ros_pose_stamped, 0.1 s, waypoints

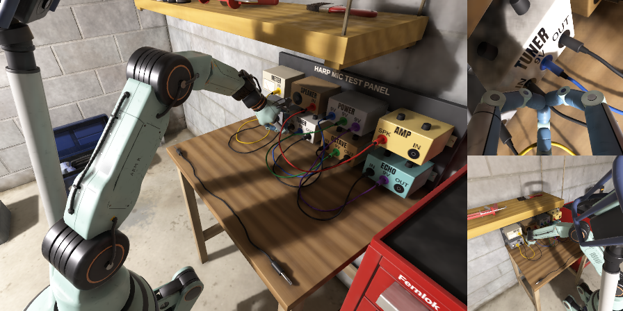R 672 176 34, 61 -22 -76, -80 -14 -59, 2, tips 0 -8 130, 8 3 134, -9 3 134. Base. Camera 96 -428 535, 40 70 -60, 84 -53 -6
pose: {position: {x: 0.6720, y: 0.1763, z: 0.0337}, orientation: {x: -0.686, y: 0.641, z: -0.317, w: 0.133}}
gripper: {position: 0.0017}
thumb: {thumb_x: 0.0000, thumb_y: -0.0083, thumb_z: 0.1297}
index: {index_x: 0.0085, index_y: 0.0029, index_z: 0.1340}
middle: {middle_x: -0.0088, middle_y: 0.0028, middle_z: 0.1338}
base: {forward: 0.0000, left: 0.0000, turn_left: 0.000}

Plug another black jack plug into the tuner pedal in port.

pose: {position: {x: 0.6836, y: 0.1761, z: 0.0337}, orientation: {x: -0.687, y: 0.642, z: -0.314, w: 0.134}}
gripper: {position: 0.0000}
thumb: {thumb_x: 0.0000, thumb_y: -0.0058, thumb_z: 0.1287}
index: {index_x: -0.0036, index_y: -0.0023, index_z: 0.1250}
middle: {middle_x: 0.0042, middle_y: -0.0022, middle_z: 0.1248}
base: {forward: 0.0003, left: 0.0000, turn_left: 0.000}
